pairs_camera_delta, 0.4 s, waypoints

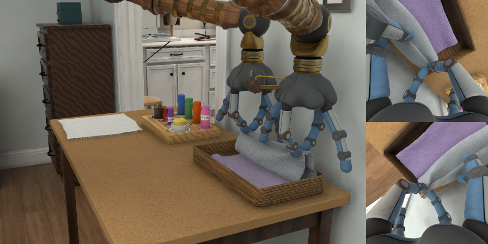R 269 64 928, 1 96 27, 82 -16 55, 6, tips 0 -16 176, 116 0 177, 2 10 173, -116 0 177. L 181 16 1108, 0 96 27, -82 16 -55, 2, tips 0 13 175, 116 0 177, 1 -8 173, -127 0 173. Base. Camera 408, 0 -96 -27

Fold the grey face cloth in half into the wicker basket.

R: position x=-8 y=+1 z=-3 grip=-6 thumb thumb_x=+0 thumb_y=+8 thumb_z=-5 index index_x=+0 index_y=+0 index_z=+0 middle middle_x=-2 middle_y=-8 middle_z=-5 ring ring_x=+0 ring_y=+0 ring_z=+0 | L: position x=-7 y=+1 z=-4 grip=-2 thumb thumb_x=+0 thumb_y=-7 thumb_z=-4 index index_x=+0 index_y=+0 index_z=+0 middle middle_x=-1 middle_y=+8 middle_z=-5 ring ring_x=-3 ring_y=+0 ring_z=-2 | base forward=+0 left=+0 turn_left=+0.0
